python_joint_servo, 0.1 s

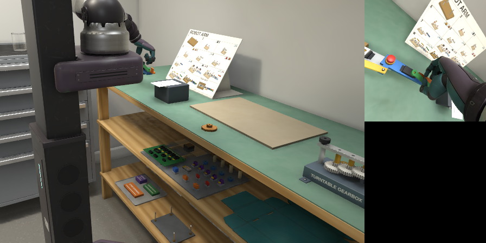R joints -89 81 -65 67 40 46 51, 467 492 960, -3 -5 -100, 99 -14 -2, 0, tips 18 36 106, 19 57 108, 7 43 74, -10 40 66, -21 39 59. Torso joints 816. Base. Camera -328 -950 1301, 54 76 -36, 82 -57 4
arm.servo_j([-1.560, 1.417, -1.133, 1.169, 0.704, 0.804, 0.893])
arm.gripper.move(0.000)
arm.move_thumb(0.018, 0.036, 0.106)
arm.move_index(0.019, 0.057, 0.108)
arm.move_middle(0.007, 0.043, 0.074)
arm.move_ring(-0.010, 0.040, 0.066)
arm.move_little(-0.021, 0.039, 0.059)
torso.move(0.816)
base.move(0.000, 0.000, 0.000)

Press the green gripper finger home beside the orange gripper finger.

arm.servo_j([-1.542, 1.347, -1.042, 1.245, 0.733, 0.632, 0.640])
arm.move_middle(0.006, 0.043, 0.075)
arm.move_ring(-0.010, 0.041, 0.066)
